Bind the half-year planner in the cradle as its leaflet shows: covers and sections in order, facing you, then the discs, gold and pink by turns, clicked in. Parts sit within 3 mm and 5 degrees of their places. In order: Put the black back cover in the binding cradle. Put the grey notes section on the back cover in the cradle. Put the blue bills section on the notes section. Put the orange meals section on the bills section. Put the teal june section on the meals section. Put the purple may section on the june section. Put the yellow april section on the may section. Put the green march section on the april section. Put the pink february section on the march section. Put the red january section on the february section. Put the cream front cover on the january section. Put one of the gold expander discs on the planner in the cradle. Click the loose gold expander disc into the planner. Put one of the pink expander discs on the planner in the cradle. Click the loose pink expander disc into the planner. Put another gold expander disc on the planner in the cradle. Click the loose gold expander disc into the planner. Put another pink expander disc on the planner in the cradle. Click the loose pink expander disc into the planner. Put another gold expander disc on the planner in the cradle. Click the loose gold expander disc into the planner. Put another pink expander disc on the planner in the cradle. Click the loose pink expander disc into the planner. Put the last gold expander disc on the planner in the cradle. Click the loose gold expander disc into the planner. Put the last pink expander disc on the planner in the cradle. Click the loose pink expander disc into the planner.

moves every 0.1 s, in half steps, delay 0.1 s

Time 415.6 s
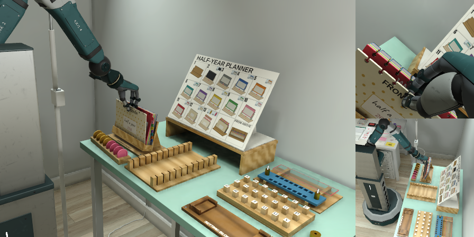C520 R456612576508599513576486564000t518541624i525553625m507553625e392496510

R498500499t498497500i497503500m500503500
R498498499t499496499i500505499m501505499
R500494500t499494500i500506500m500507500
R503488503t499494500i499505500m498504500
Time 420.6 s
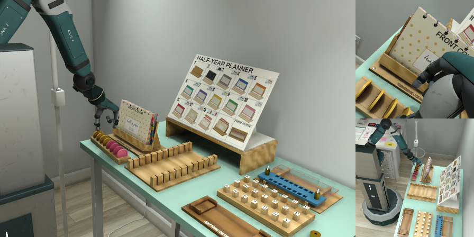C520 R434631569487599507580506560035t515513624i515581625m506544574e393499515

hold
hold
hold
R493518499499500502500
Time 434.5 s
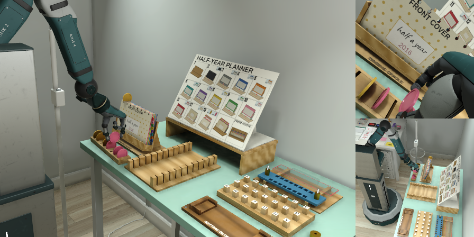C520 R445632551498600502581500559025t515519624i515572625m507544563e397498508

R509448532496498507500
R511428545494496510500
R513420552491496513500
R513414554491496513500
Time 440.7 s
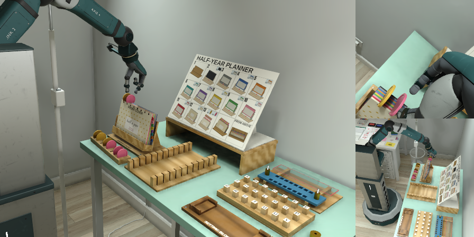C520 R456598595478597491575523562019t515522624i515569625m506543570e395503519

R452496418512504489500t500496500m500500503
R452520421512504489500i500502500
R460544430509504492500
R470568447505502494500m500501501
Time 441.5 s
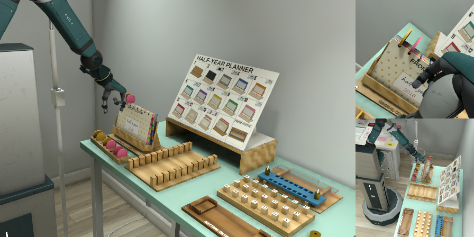C520 R441614571490599505579505561035t515513625i515581625m506544574e387493507

R482590469504502495500
R487570475504502495500
R489546482503502497500
R495522490
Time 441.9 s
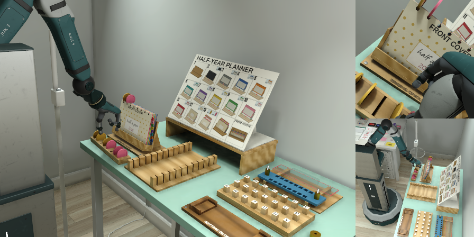C520 R437633564493599508580501560035t515513625i515581625m506544574e395500514

hold
R500500500
hold
R500502500
R500518500
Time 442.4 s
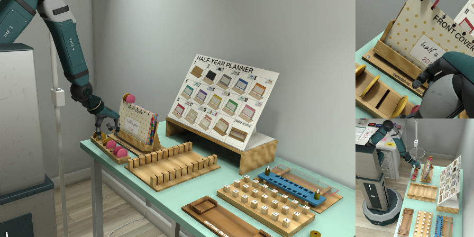C520 R436635563493599509581500559035t515513625i515581625m506544574e396501516

R499532502502502501500
R499534502
R500526500500500500500
R500516500
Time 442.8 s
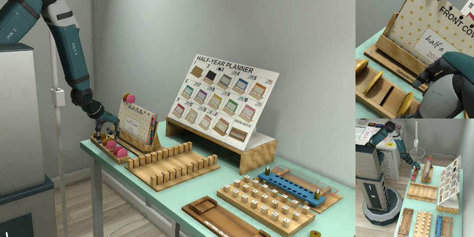C520 R436641563493599510581500559035t515513625i515581625m506544574e399505519

R500510500
hold
hold
Rt500505500i500495500
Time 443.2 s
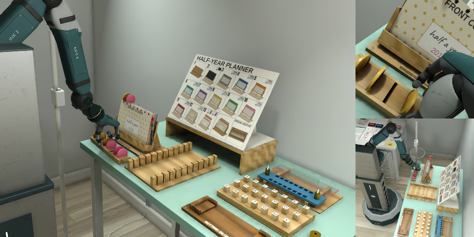C520 R436643563493599509581500559035t515513625i515581625m506544574e401507520

hold
Rt500505500i500495500
Rt500504500i500495500
Rt500504500i500495500
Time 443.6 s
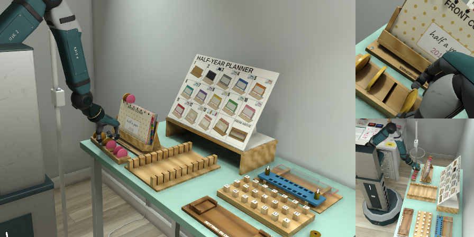C520 R436643563493599509581500559028t515517625i515576625m506544574e401507520

Rt500499500i500495500
Rt500502499i500498499
Rt501507499i501494499m500500498
Rt501512498i501491498m500500497
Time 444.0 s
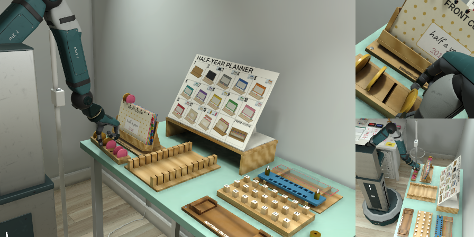C520 R436643563493599510581500559027t515517624i515573625m506544574e401507520

Rm500500497
Ri501490498m500500497
R500496500m500500497
R500490500m500500497
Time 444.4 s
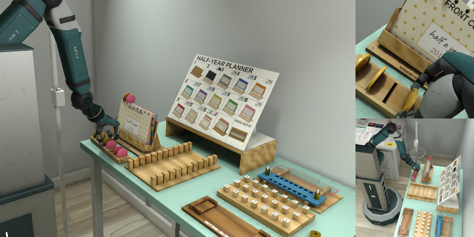C520 R436643563493599509581500559025t515519624i515573625m506544570e401507520

R500484500m500500497
R500480500
R498472499m500500497
R500466500
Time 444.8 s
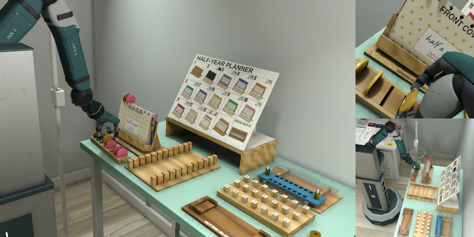C520 R436639563493599510581500559025t515519624i515573625m506544567e399505519

R498462499m500500497
R500462500
R500474500
hold
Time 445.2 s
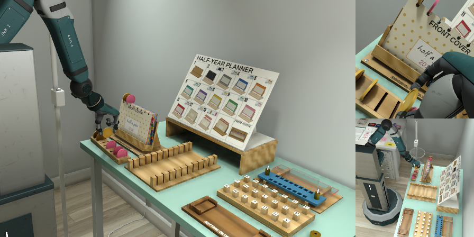C520 R436631563493599510581500559025t515519624i515573625m506544564e394499514

hold
hold
R508476509
R515448519500498500500m500501499
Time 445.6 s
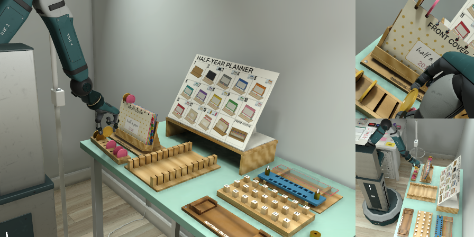C520 R436631563493599509581500559025t515519624i515573625m506544563e394499513

R519426524
R522418527500498500500
R525414530
R525416530500498500500
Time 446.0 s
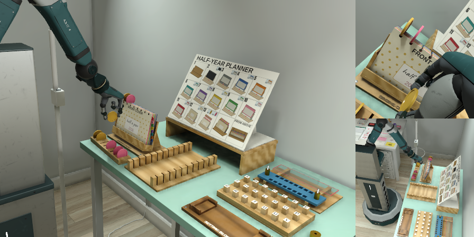C520 R441615569493599509580500560025t515519624i515573625m506545563e387493507

R528418535498498499500
R532426542498496499500
R543456554
R554490566500496500500
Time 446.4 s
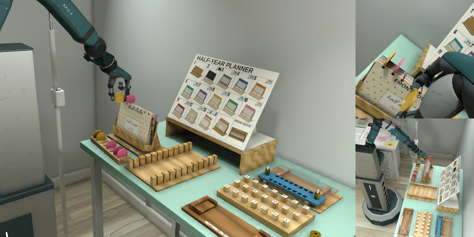C520 R446600575494599508579500561025t515519624i515573625m506545563e383490503

R557514571498496499500
R553524567
R534526543501498498500
R512524516
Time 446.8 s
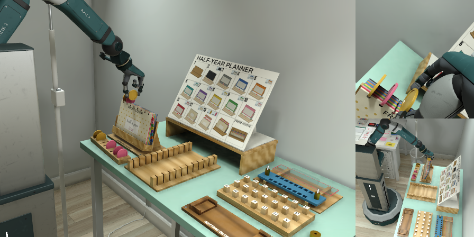C520 R459601591493600507578501563025t515519624i515573625m506545563e391497513

R500514503
hold
R500502500
hold
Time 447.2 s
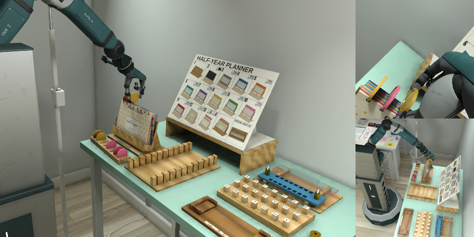C520 R459604592494600507577500563025t515519624i515573625m506545563e394500515

R500500500
hold
R500500500
R498504499
R500508497
R500508497
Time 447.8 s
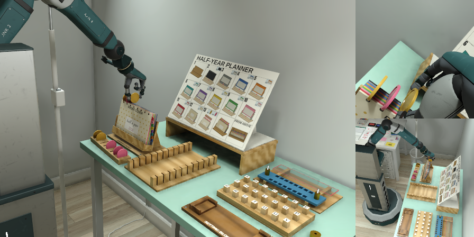C520 R459604592494600508577500563025t515519624i515573625m506545563e394500515

R498508499
R498508499
R498506499
hold
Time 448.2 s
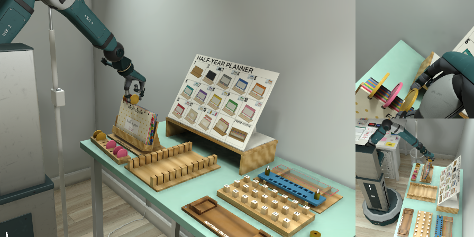C520 R459606592494600508577500563025t515519624i515573625m506545563e394500516

hold
hold
R498504499t500505499i501495499
R498506499t500501500i500499500
R498506499t500498500i500502500
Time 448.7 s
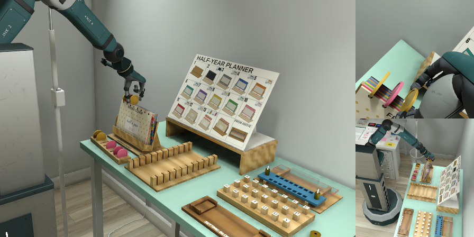C520 R459607591494600508577500563026t515519624i515573625m506545563e394500516

Rt500497500i500503500
hold
R502500501497498500500
R503500503489498509500i500502500m500499505
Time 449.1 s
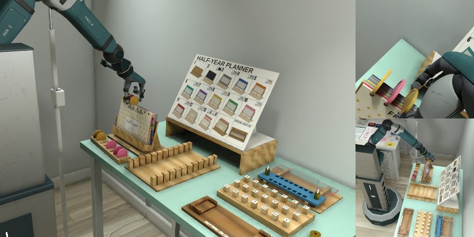C520 R459607591494600508577500563030t515516624i516576625m506545563e394501516

R505498504480498517500m500498507
R506496505476498521500m500498507
R505496504476498521500m500500506
R502490501485500514500m500501505
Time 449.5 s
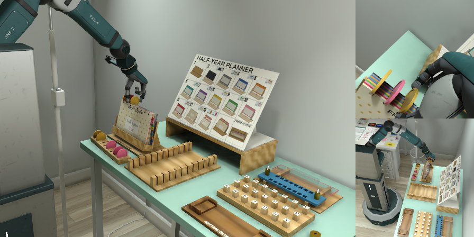C520 R459607591484599495576516564030t515515624i515577625m506543569e397504519

R500482500t500506500i500495500
R498478499t500502500i500499500m500500502
R498480499t500507500i500494500m500500499
R502490501t500504500m500500501
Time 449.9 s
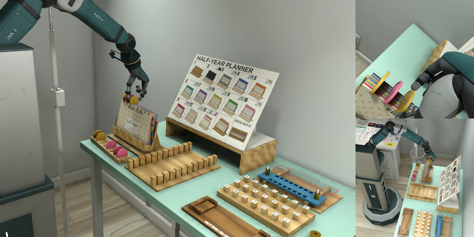C520 R459604591478597489574524562026t515518624i515575625m506544574e398505520

R503498503
R505502504t500503500i500496500
R505504504t500504500
R502508501i500497500
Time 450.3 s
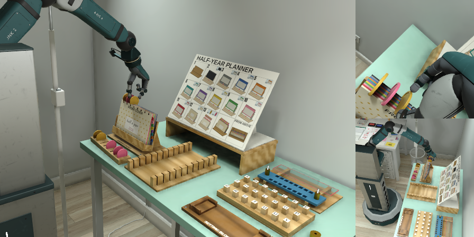C520 R460603592478597489574524562020t515522624i516571625m506544574e398505520

R498512499t500501500i500499500
R497514497t500504499i500495499m500500498
R497516497m500500497
Rm500500497
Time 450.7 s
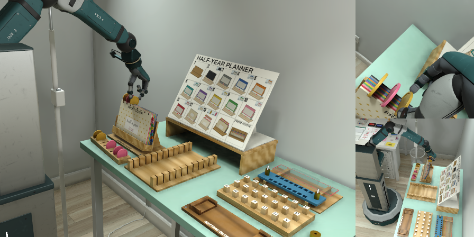C520 R460604592478597489575524562017t515524624i515569625m506544574e398505520

Rm500500497
Rt500505499m500500497
hold
R497512497
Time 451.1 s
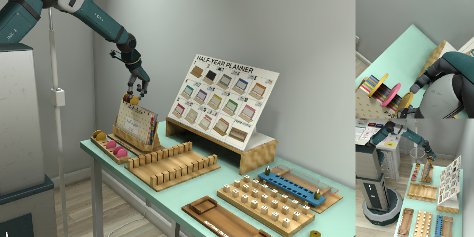C520 R460604592478597489575523562017t515524624i515569625m507544570e398506520

R498500499
R502488501t500504500i501497500
R503476503t500501500i500499500
R501464498t500498500i500502500
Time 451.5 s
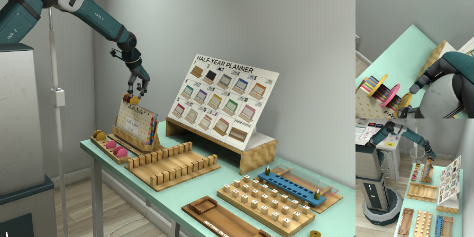C520 R460603592478597489574524562016t515525624i515568625m507544569e398505520

R495466472501500496500t500489500i499511500m500500502
R489472443504500493500t500487500i500513500
R479484415506500490500m500500504
R474496400506502487500
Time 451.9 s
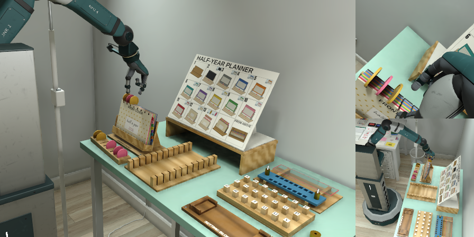C520 R459596584482598491575520563030t515516624i515578625m507544571e394500514

R475512395508502485500t500498501i500502501m500500503
R478528401505502486500
R482558420504502490500
R488584438501504493500
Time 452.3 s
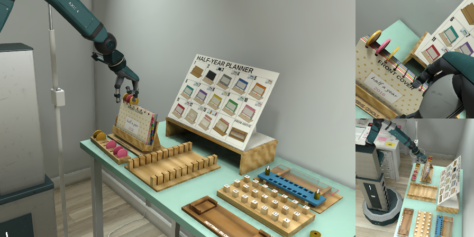C520 R454600563493600496578508562035t515513625i515581626m507544574e385490501

R490598448501504493500
R490598448501502493500
R490598448501502493500
R488594453501504493500
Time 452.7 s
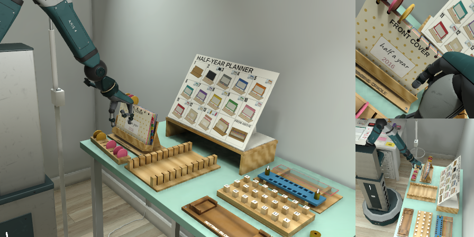C520 R451621552498600498579503561035t515513625i515581626m507544574e391493503

R492574464502504494500
R496548475
R498522485
R500508494
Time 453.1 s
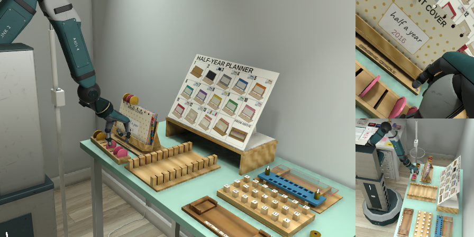C520 R449635546501600499581500559035t515513625i515581626m507544574e401500508

R501502498500500500500
R500500500
R500502500
R500518500
R502534501
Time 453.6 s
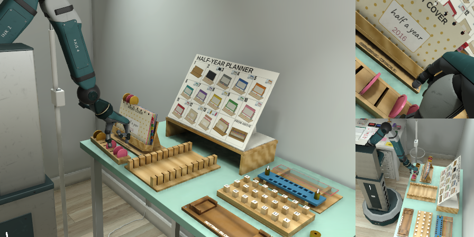C520 R449635545501600499581500559035t515513625i515581626m507544574e401501508

R502534501
R500526500
R498516499
R500508500
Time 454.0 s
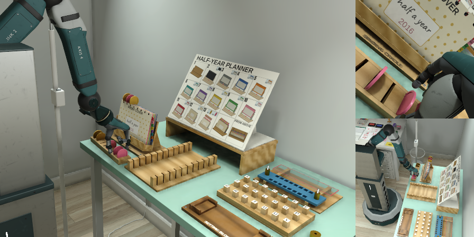C520 R450642545501600498581500559035t515513625i515581626m507544574e406505511

R500504500
hold
Rt500505500i500495500
hold
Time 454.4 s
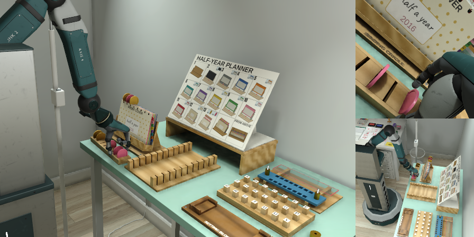C520 R450643545501600499581500559035t515513625i515581626m507544574e407506512

Rt500505500i500495500
Rt500505500i500493500
Rt500500499
Ri500493500
